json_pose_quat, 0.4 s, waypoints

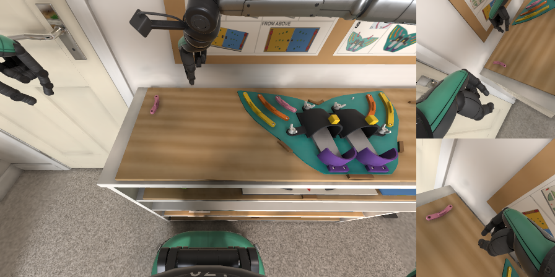R 569 51 124, 1 1 -100, 95 30 2, 0, tips 15 35 124, 16 58 126, 7 44 73, -10 41 65, -21 39 59. L 423 344 186, 0 1 -100, -85 52 1, 8, tips 15 -30 124, 16 -63 126, 7 -44 74, -10 -40 66, -21 -39 60. Base. Head 0 43. Camera 172 0 386, 57 0 -82, 0 -100 0
{"right": {"position": [0.569, 0.051, 0.124], "rotation": [0.003, 0.592, 0.806, 0.008], "gripper": 0.000, "thumb": [0.015, 0.035, 0.124], "index": [0.016, 0.058, 0.126], "middle": [0.007, 0.044, 0.073], "ring": [-0.010, 0.041, 0.065], "little": [-0.021, 0.039, 0.059]}, "left": {"position": [0.423, 0.344, 0.186], "rotation": [0.000, -0.490, 0.872, 0.003], "gripper": 0.008, "thumb": [0.015, -0.030, 0.124], "index": [0.016, -0.063, 0.126], "middle": [0.007, -0.044, 0.074], "ring": [-0.010, -0.040, 0.066], "little": [-0.021, -0.039, 0.060]}, "base": [0.000, 0.000, 0.000], "head": [0.000, 0.748]}

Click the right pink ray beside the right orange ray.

{"right": {"position": [0.572, 0.099, 0.115], "rotation": [0.001, 0.394, 0.919, 0.010], "gripper": 0.001, "thumb": [0.015, 0.035, 0.125], "index": [0.016, 0.059, 0.126]}, "left": {"gripper": 0.007, "thumb": [0.015, -0.030, 0.125], "little": [-0.022, -0.039, 0.059]}, "head": [0.000, 0.746]}
